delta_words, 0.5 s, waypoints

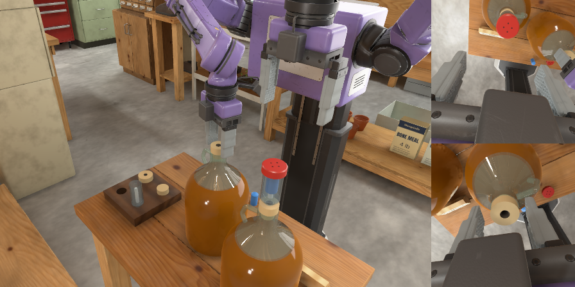R 18 400 643, 0 100 0, -51 0 86, 57. L 128 213 467, 0 100 0, -71 0 70, 94. Base. Camera 692, 1 52 85, 100 -2 0

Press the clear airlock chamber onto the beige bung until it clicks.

R left 9 up 27 away 3 L right 0 B500500500
